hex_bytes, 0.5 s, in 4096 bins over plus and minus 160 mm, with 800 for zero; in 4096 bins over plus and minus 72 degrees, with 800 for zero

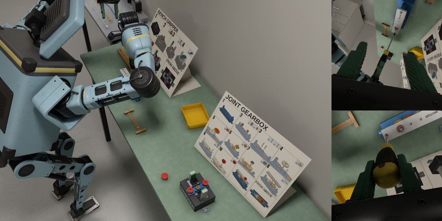R -157 938 1182, -1 100 1, -27 -1 96, 33. L -290 895 1491, 11 67 -73, 90 24 36, 58. Base. Camera 1184, 0 74 68, 100 0 0

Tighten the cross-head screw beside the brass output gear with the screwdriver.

8047FB8287FC7FE948FF580080080080080080078E800800800
